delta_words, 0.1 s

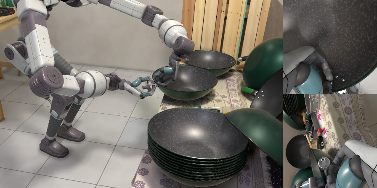R 83 714 1513, 91 -36 21, 41 65 -64, 0, tips 24 47 133, 27 68 135, 9 55 84. L 90 708 1517, -86 47 -17, -37 -83 -42, 0, tips 20 -47 134, 31 -68 136, 9 -55 87. Base. Camera 1347, 1 46 89, 100 -2 0

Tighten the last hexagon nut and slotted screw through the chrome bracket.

R right 1t501502499i500498499m500500500 L left 1 down 1 tipaway 0 open 1t500493498i501507497m500500500 B500500500
